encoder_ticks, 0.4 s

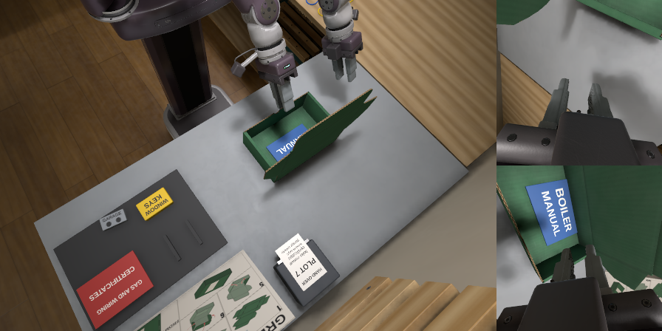R joints -37 0 79 58 -60 24 -2, 489 38 1015, 58 0 -81, 81 1 58, 19. L joints 12 23 43 101 1 -18 -91, 487 279 955, 51 11 -85, -83 -17 -52, 30. Torso joints 797. Base. Camera 738 -274 1607, -26 22 -94, 58 82 3
1627,2053,2951,2703,1369,2321,2029,19,2180,2304,2536,3195,2056,1844,1016,30,797,0,0,2048

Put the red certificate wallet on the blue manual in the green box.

1840,2119,2730,2982,1530,2163,1704,20,2180,2304,2536,3194,2056,1844,1015,30,797,0,0,2048
